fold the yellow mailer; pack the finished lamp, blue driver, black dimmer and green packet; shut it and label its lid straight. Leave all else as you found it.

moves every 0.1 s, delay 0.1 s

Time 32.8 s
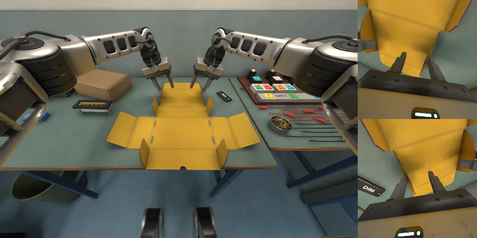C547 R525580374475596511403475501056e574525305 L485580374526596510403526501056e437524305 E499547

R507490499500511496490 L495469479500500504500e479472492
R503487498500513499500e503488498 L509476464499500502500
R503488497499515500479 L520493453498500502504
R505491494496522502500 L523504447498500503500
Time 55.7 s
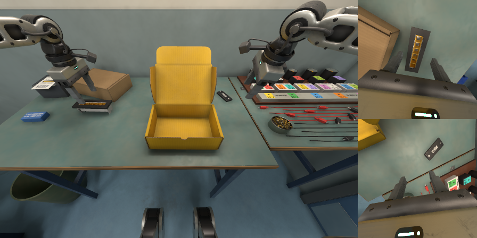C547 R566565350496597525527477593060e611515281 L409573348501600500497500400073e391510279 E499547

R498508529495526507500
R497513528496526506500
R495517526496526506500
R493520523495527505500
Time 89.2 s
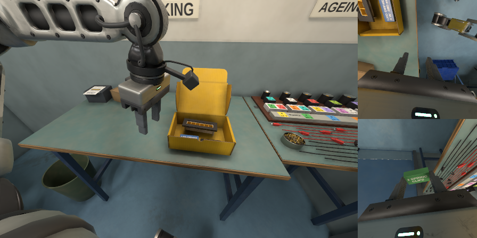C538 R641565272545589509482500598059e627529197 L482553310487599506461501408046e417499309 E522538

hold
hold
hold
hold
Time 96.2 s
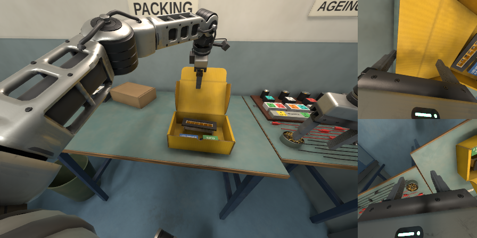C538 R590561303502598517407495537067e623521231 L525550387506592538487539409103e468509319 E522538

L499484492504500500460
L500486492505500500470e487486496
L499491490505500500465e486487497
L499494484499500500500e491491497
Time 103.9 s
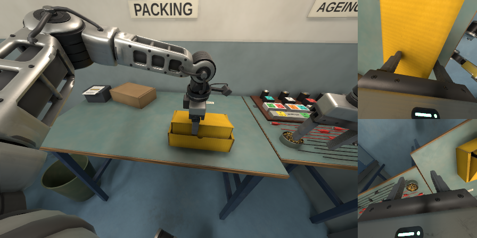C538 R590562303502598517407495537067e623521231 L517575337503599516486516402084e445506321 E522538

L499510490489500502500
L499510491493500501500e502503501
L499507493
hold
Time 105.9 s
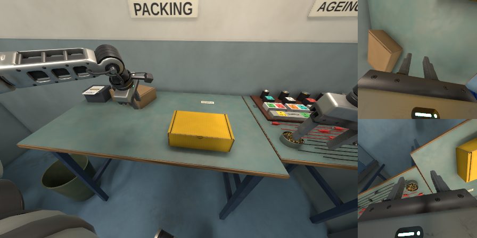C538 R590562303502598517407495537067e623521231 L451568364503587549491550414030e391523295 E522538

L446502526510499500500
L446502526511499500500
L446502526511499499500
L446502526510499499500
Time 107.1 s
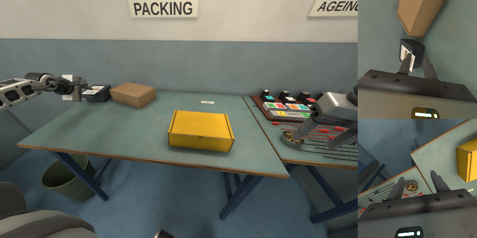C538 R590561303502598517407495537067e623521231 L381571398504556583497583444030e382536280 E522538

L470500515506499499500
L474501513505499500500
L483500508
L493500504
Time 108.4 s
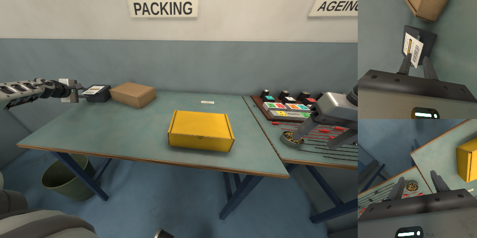C538 R590561303502598517407495537067e623521231 L370577408504550586498586450030e389532294 E522538

L500496506500500500469
L499495501
L500496500
hold
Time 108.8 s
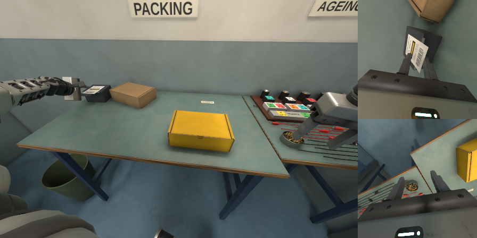C538 R590561303502598517407495537067e623521231 L370576412504550586498586450030e393533299 E522538

hold
hold
hold
hold
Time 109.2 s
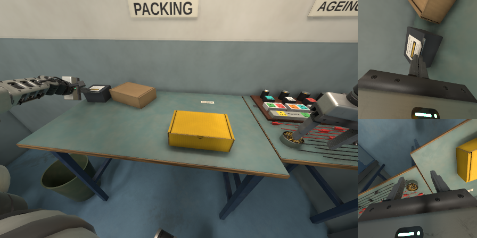C538 R590561303502598517407495537067e623521231 L371575412504550586497586450000e393533298 E522538

hold
L500490502
L500480504
L500474504
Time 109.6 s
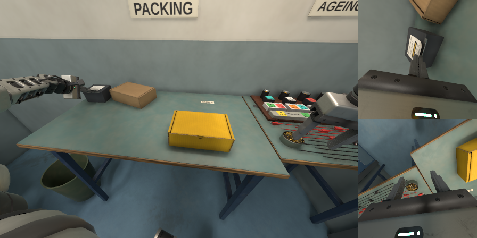C538 R590561303502598517407495537067e623521231 L371571413504550586498586450000e393531299 E522538

L501474501
L505468494500501500500
L509463486
L518468481
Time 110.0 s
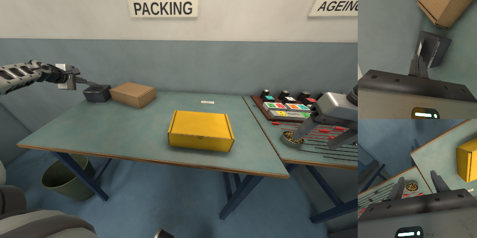C538 R590561303502598517407495537067e623521231 L372560411505550586497586450000e392528297 E522538

L533484479500501500500
L545495479
L552498477500501500500
L556498475e491515482
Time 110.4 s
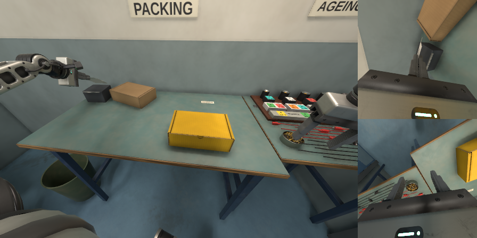C538 R590561303502598517407495537067e623521231 L388553402506550586497586450000e384532284 E522538

L557499474500501500500
L558500474
L558501474500501500500
L558501474500502500500
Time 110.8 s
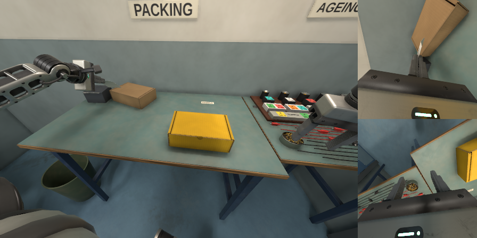C538 R590562303502598517407495537067e623521231 L416553389506550586496587450000e381538278 E522538

L558500474
L558500474499501500500
L559500474499501500500
L558501475
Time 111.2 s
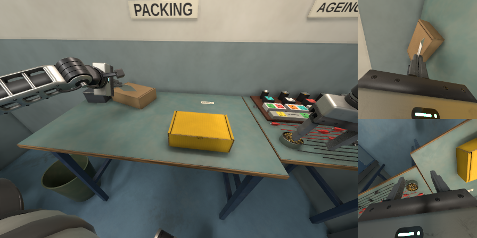C538 R590562303502598517407496537067e623521231 L438553379507550586495586450000e382535281 E522538

L557501475499501500500
L557500474
L558500474499501500500e530470536
L558500474e537467537
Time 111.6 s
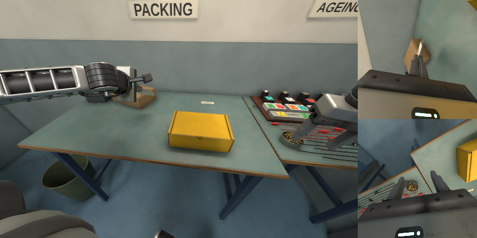C538 R590562303502598517407496537067e623521231 L463553367508551586494586450000e389525293 E522538

L557499474e546468537
L557500474500501499500e553470534
L558501474
L558500475500502500500
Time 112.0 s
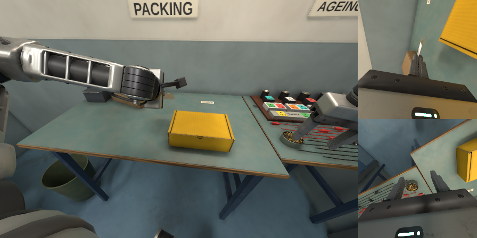C538 R590561303502598517407496537067e623521231 L488552356510551586494586450000e409511309 E522538

L558500474e566482520
L557501474500502500500e568481511
L552508476e565490507
L544514480501501499500e556501505
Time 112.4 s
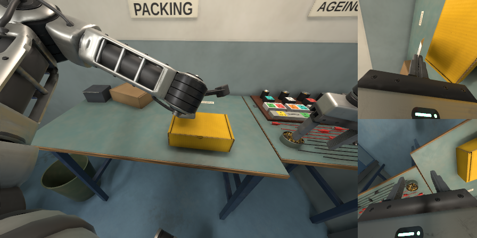C538 R590562303502598517407496537067e623521231 L513553345511551585493586450000e438502318 E522538

L526515489
L509511496
L500505500
hold
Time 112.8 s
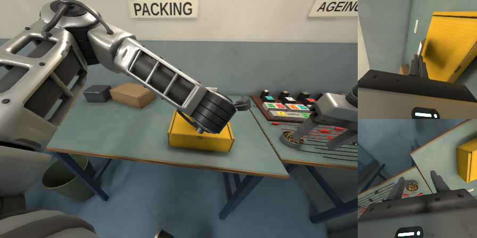C538 R590562303502598517407496537067e623521231 L523559340512550586493587450000e455504319 E522538

hold
hold
hold
L500500501
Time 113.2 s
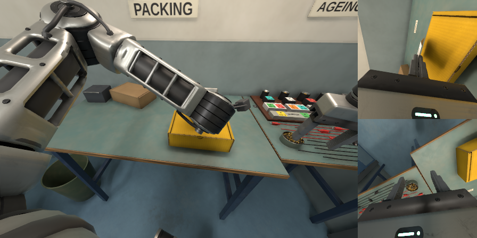C538 R590562303502598517407495537067e623521231 L523559340512550586493587450000e455504319 E522538

hold
hold
hold
L500509497
L499518494
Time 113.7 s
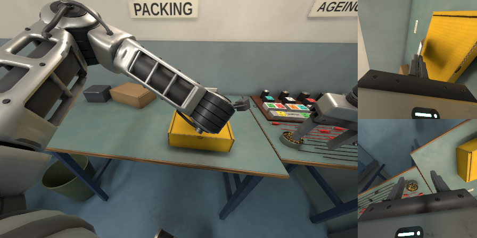C538 R590562303502598517407495537067e623521231 L523559341512550586493587450000e455505320 E522538

L499522492
L499521491
L499520490
L499519490
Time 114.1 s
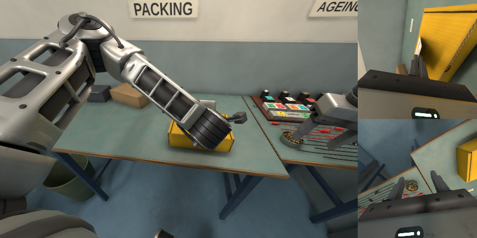C538 R590562303502598517407495537067e623521231 L522567337512550586493587450000e458508321 E522538

L499517493
L499514495500500500510
hold
L500501497500500500504
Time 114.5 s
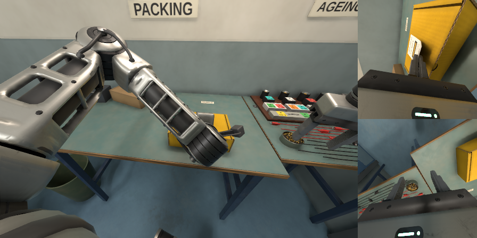C538 R590562303502598517407495537067e623521231 L522575334512550586493587451008e462513322 E522538

L499498494
L498498489
L497497482e509496497
L498497481499500501500e511490495
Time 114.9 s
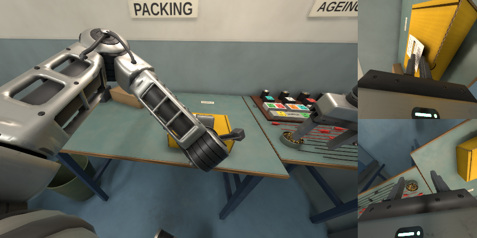C538 R590562303502598517407495537067e623521231 L521575331513550586493587451012e463513322 E522538

L500497500492500502500e491489498
L503499519486499502500
L502505521488499501500
L501510511493500501500
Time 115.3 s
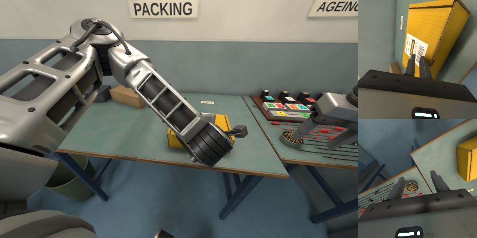C538 R590562303502598517407495537067e623521231 L522574332511561579492579440012e458510321 E522538

L501508503497501500500
L501502504498501500500
L503495521494500501500
L505491537490500501500
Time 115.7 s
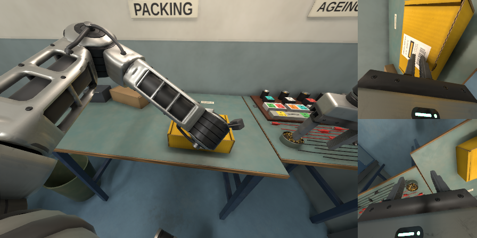C538 R590562303502598517407495537067e623521231 L522576335511566574490575435012e455511322 E522538

L504498529491500501500
L502507513494500501500
L501508503
L500502504
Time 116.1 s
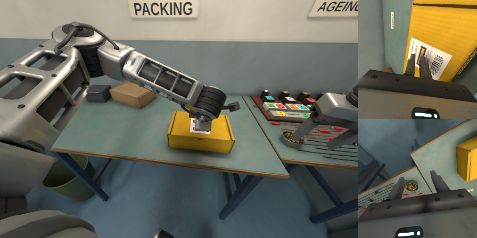C538 R590562303502598517407495537067e623521231 L523576345509574566489567426012e451512322 E522538

L502494519502500499500
L505489534503500499500e498497499
L504497528501500500500
L502507513498500501500
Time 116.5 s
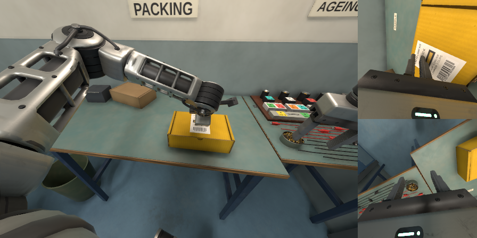C538 R590562303502598517407495537067e623521231 L525574353510573568490568428012e451512322 E522538

L500508504
L500503500499500500500
hold
hold
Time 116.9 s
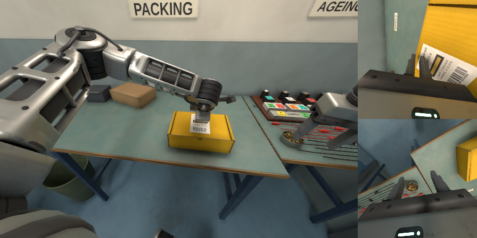C538 R590562303502598517407495537067e623521231 L525576357509574566490567426011e451513323 E522538

L493478492499500500517
L483458484497499501534
L466461478496499502500
L451478476495499503517
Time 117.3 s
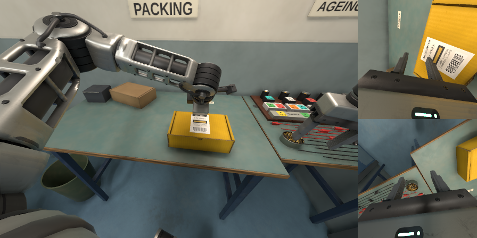C538 R590562303502598517407495537067e623521231 L517564351508577564489564424045e442506320 E522538

L444486476496498502500e448491485
L443487475497499501517
L443487474500500500500
L446489476503501499500
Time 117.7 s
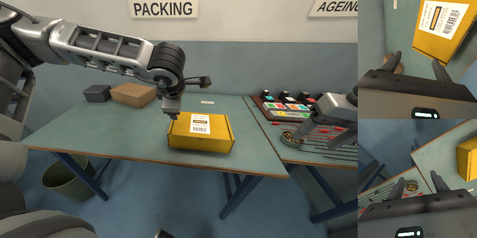C538 R590562303502598517407495537067e623521231 L496558341506579560489561421080e424504315 E522538

L463493484505501498500
L483496492506501498500
L495499498
hold
